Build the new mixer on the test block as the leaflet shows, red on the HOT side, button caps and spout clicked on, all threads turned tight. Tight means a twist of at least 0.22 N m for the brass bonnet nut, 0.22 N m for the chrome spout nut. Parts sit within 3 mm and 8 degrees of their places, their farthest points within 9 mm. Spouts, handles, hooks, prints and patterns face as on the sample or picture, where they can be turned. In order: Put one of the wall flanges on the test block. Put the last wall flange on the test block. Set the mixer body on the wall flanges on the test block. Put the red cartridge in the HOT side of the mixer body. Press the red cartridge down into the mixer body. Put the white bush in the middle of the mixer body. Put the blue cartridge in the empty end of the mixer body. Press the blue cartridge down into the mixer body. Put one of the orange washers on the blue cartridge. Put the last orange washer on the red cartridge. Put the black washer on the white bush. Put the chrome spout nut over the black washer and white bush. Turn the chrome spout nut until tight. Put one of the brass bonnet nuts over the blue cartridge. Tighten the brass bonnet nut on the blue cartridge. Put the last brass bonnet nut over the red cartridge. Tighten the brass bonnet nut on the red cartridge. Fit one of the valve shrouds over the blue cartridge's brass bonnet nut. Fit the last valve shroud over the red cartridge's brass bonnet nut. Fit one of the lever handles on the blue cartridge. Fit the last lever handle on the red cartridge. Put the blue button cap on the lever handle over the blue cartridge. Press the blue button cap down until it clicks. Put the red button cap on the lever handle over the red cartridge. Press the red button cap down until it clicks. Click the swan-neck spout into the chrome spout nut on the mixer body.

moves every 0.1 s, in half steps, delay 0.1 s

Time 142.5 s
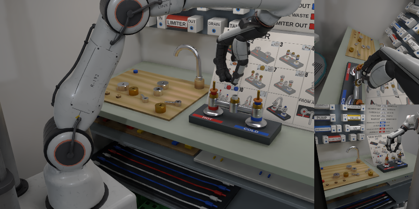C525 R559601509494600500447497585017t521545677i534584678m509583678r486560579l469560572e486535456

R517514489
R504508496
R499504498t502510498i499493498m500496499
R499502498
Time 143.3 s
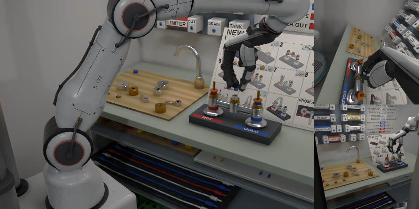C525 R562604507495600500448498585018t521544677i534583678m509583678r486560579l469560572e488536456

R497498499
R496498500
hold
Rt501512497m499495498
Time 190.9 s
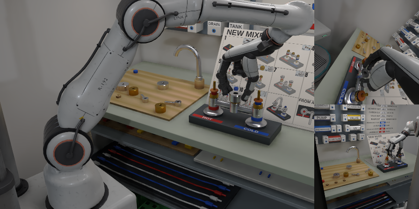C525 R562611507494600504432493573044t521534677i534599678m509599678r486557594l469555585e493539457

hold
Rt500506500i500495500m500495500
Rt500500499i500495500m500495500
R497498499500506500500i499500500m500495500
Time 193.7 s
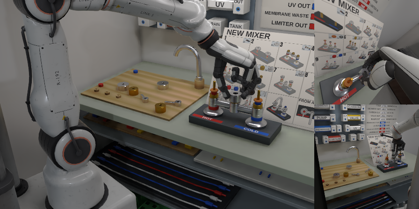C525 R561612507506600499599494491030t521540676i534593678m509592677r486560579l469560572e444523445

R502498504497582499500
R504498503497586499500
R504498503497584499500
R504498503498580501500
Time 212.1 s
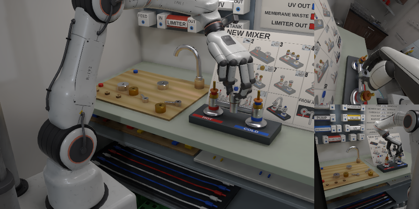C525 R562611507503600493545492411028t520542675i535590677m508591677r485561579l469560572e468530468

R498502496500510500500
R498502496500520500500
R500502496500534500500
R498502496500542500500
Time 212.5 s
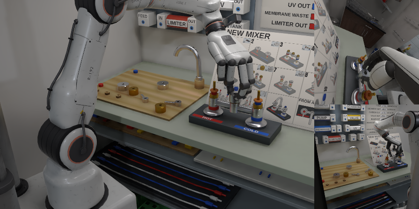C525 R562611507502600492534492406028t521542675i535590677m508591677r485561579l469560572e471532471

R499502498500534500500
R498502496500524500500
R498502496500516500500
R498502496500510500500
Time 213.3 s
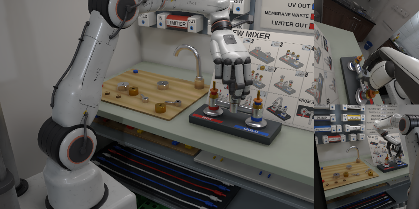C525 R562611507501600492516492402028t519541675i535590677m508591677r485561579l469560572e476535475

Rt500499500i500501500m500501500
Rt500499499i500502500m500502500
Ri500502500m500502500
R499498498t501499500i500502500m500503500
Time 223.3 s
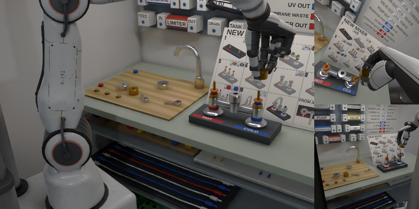C525 R577589496504600503569495572029t520539676i534589678m509589677r486561580l469559572e454523446

hold
hold
R497508499
R497520499
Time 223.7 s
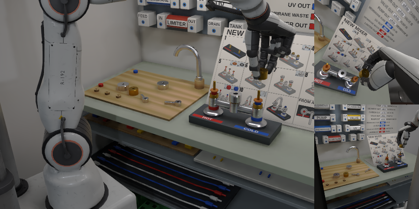C525 R577590496504600503569495572029t521539676i534589678m509589677r486561580l469559572e454523446

R497534499
R498546501
R500548500
R499544498t503523494i498488496m499490496r499501499
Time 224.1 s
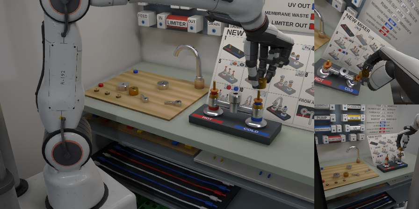C525 R576599496504600503569495573029t521539676i534589678m509589677r486561580l469559572e455524446

R497542499m499489496
R497540499t503520495i498489497m499491497r500500499
R497532499
R499522498
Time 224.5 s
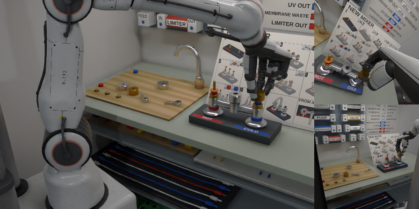C525 R576608496504600503569495573030t521538676i534590678m508589677r486561579l469559572e456524446

R497516499
R500512500
R500508500
R497508499
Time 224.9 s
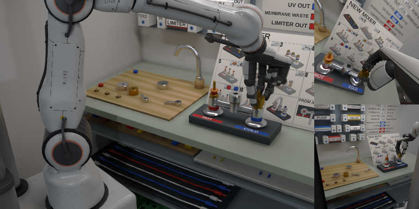C525 R576611496504600503569495573030t521538676i533590678m508589677r486561579l469559572e457524446

R497504499
R497504499t502522494i498488496m500490496
Rt502525493i498486496m500489496
Rt503528492i498485495m500488495
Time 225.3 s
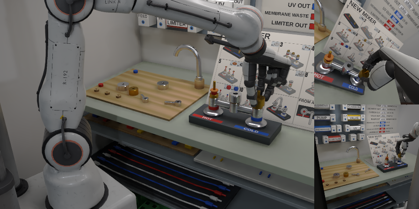C525 R576612496504600503569495572030t521538676i533590678m508589677r486561579l469559572e457524446

Rt503530491i498484495m500487495
hold
Rt503528492
R498502501500508500500
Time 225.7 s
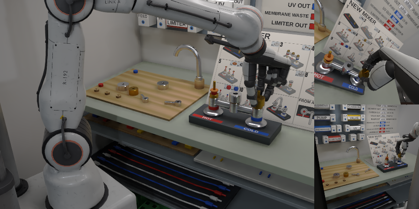C525 R576612496504600503569495572029t521539676i534589678m509589677r486561579l469559572e457524446

R498502501500518500500t502526493i497486496m499488496
R497504499500530500500
R497504499500538500500t503525493i498487496m499489496
R497502499498542501500
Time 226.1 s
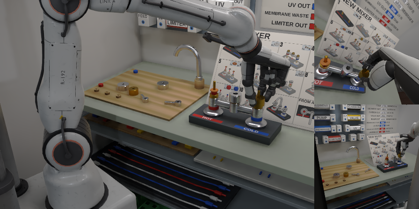C525 R576612496505600503582495557029t520539676i534589678m508589678r486561579l469559572e452523446

R498502501498540501500
R498502501500540500500t503524494
R498502501500538500500
R498502501497528499500
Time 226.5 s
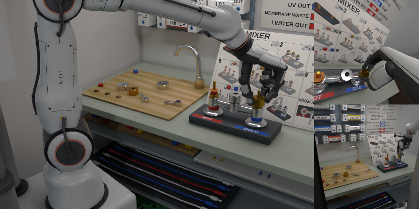C525 R577612496505600501595495529029t520538676i534589678m508589678r486561579l469559572e449523446

R498500501497518499500
R498500501499512498500
R498502501500506500500t503518496i498491497m500492497
Rt501506499i499497499m500497499
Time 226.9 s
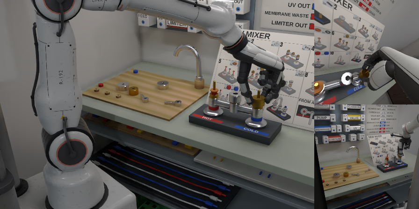C525 R577612496506600500598494520029t519538676i534589678m508589678r486561579l469559572e449523446

Rt500499500i500501500m500501500
Rt500499500i500501500m500501500
Rt501498500i500502500m500502500
R502504499497500508500t501498500i500502500m500502500
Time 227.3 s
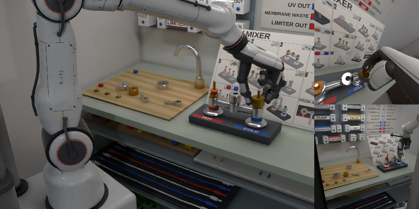C525 R577612496505600500598495520034t519536677i534591678m508592678r486561579l469559572e449523446

R504506500497502517500t501495500i500508500m500507500r500499502l500499502
R509510500496502524500t501497500i500508500m500508500
R509510500496500527500t501499500m501506500r500497508l501497507
R504508500497500521500t501501500i499502500m501502500r500498505l501498505
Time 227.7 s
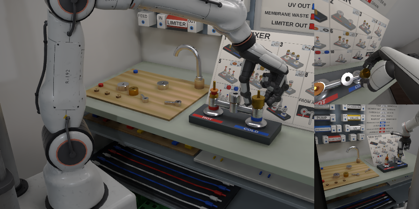C525 R577614496489599497597512519046t520532677i534599678m508600678r486559582l469558575e459524450

R502504499499500512500r500496506l501498508
R500500500499500507500r500499507
Rl501499505
R499498498r500501505
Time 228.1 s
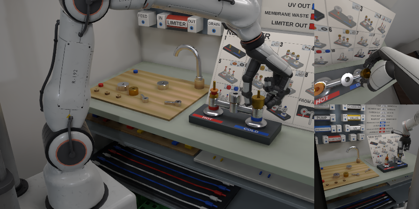C525 R577615496482598496596519519045t521533677i533600678m509600678r486557592l469555583e463525451

hold
Rl500500501
hold
R501498502
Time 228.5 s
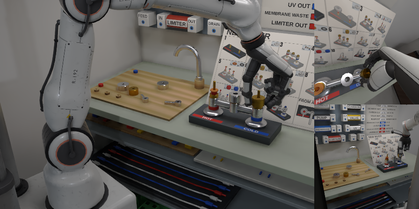C525 R577615496482598496596518519045t521533677i533600678m509600678r486557594l469555585e463525451

R505498511
R513498522
R524498530
R534500532t501505500
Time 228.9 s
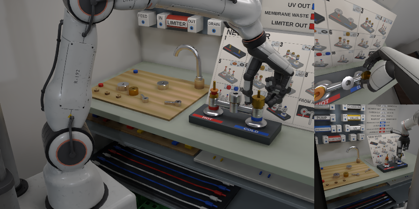C525 R580615500482598496596519519051t521527677i533600678m509600678r486557594l469555585e467526453

R546500520t500508499
R552498501t499511499
R545498473t496510498
R530498452t494506499
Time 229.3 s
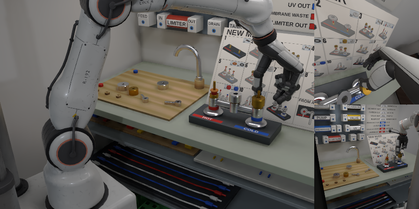C525 R590615502481598496596519518041t527537676i533600678m509600678r486557594l469555585e475530456

R502498445t493501499
R475500450t494497500
R455500469t496494501
R446500491t498490502
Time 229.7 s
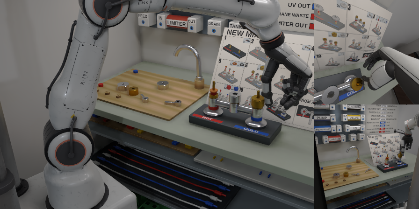C525 R587615492482598497596518519035t517543675i533600678m509600678r486557594l469555585e470527452

R450500516t501489502
R461500533t505491502
R483500547t508495501
R506498548t509500501
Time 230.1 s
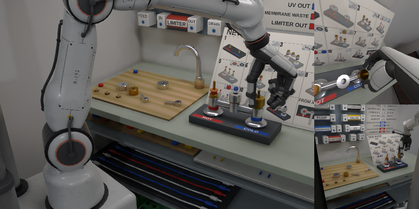C525 R579615498482598496597518519052t516527677i533600678m509600678r486557594l469555585e465526452

R528498538t507505500
R543498523t504508499
R550498497t501509499
R547498474t498510498
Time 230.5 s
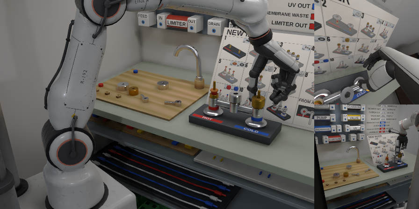C525 R587615503482598496596519519048t528530677i533600678m509600678r486557594l469555585e473529456

R529498454t495507499
R502500445t493503499
R475500450t493498500
R456500466t493494501
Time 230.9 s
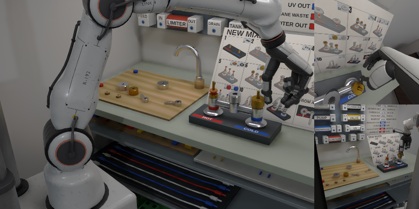C525 R590614494482598496596518519034t522545674i533600678m509600678r486557594l469555585e473528453

R445502492t496489502
R444502513t500486503
R458500523t504489502
R471498523t507495501
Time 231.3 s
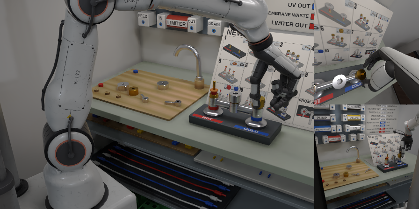C525 R580615494482598497597518519048t517531677i533600678m509600678r486557594l469555585e464526451

R482498513t506499500
R490498503t503502500
Rt501504500
hold
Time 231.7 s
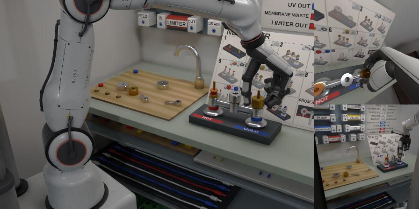C525 R577615496482598496597518519047t522531677i533600678m509600678r486557594l469555585e463525451

hold
Rt499501500
R498498501
R504498512
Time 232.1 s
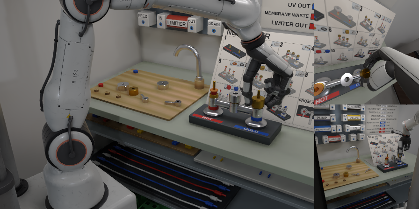C525 R577615496482598496596518519045t521534677i533600678m509600678r486557594l469555585e463525451

R513500525
R523500533
R534498532
R545498518t500507499
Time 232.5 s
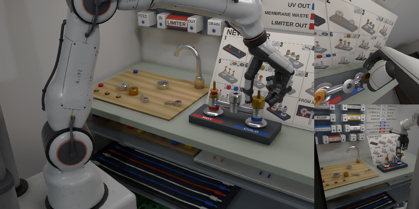C525 R582615503482598496596519519051t523527678i533600678m509600678r486557594l469555585e469527454

R551498499t499509498
R547498472t496510498
R530498454t494506498
R502498445t492502499
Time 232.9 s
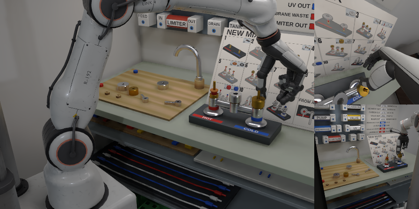C525 R591615499481598496596519518038t524541675i533600678m509600678r486557594l469555585e476530455

R473500451t494497500
R455500469t495493501
R448502490t498490502
R452500515t501489503
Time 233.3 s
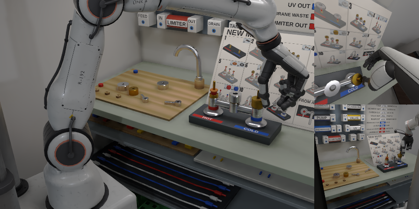C525 R584615492482598497597518519039t515539675i533600678m509600678r486557594l469555585e468527452

R462498535t505491502
R483498547t508495502
R504498549t509500501
R529500544t508504500
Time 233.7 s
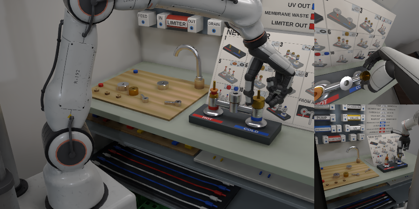C525 R580615501482598496596518519054t520524678i533600678m509600678r486557594l469555585e466526453

R546500533t505508499
R556500505t501508499
R554498473t500506499
R533498445t497503500
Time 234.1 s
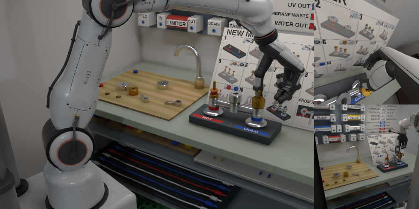C525 R591615502482598496596519519045t525533677i533600678m509600678r486557594l469555585e477530457

R502498432
R468496440t497499500
R445498461t498497500
R436498492
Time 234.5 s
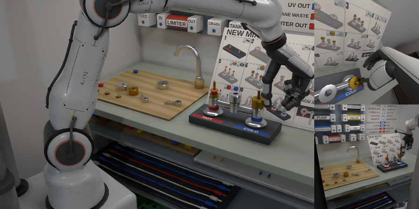C525 R587615491482598497596518519043t521536676i533600678m509600678r486557594l469555585e470527452

R436498516t500497500
R454498530t501498500
R473500531
R489500519t501501500
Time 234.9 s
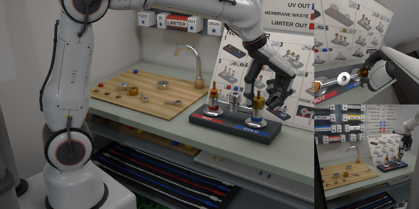C525 R577615495483598496597518519046t521532677i533600678m509600678r486557594l469555585e462525451

hold
hold
hold
R500498500500498500500
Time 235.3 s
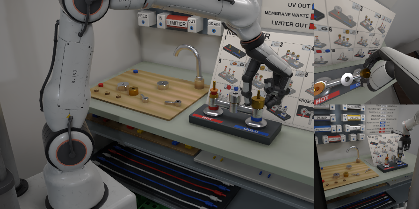C525 R577615496482598496596518519045t521534677i533600678m509600678r486557594l469555585e463525451

hold
hold
R497498499501500497500
R495498498504490487500
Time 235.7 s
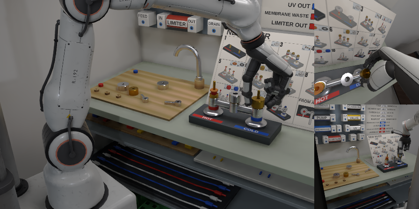C525 R577615496483598496596518520045t521534677i533600678m509600678r486557594l469555585e462525451

R492496497506478477500
R492496497508470476500
R493496499510466479500
R494498496509464482500
